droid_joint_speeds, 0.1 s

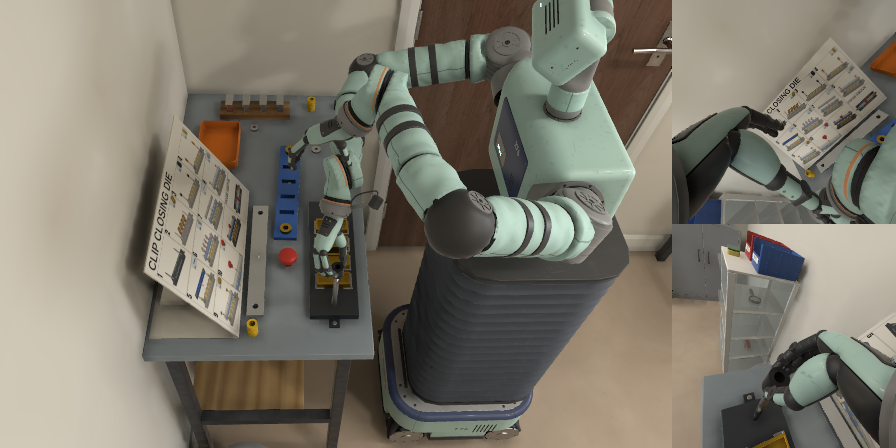R joints 77 26 -74 93 80 -51 62, 428 136 160, -29 30 -91, 71 70 0, 17, tips 13 22 105, 20 52 105, 5 53 105. L joints 119 54 -83 111 111 -96 115, 465 53 391, 0 0 -100, -100 0 0, 81, tips 13 10 103, 18 -89 104, 3 -90 105. Torso joints 287. Base. Camera 511 822 1195, -7 -61 -79, -100 4 5

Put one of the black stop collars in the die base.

[0.02, -0.06, -0.09, 0.04, -0.30, -0.12, 0.19, 0.97, 0.000, 0.000, 0.000, 0.000, 0.000, 0.000, 0.000, 0.000, 0.000, 0.00, -0.01, 0.00, 0.00, 0.00, 0.00, 0.00, 0.00, 0.000, 0.000, 0.000, 0.000, 0.000, 0.000, 0.000, 0.000, 0.000, 0.000, 0.000, 0.000, 0.00]
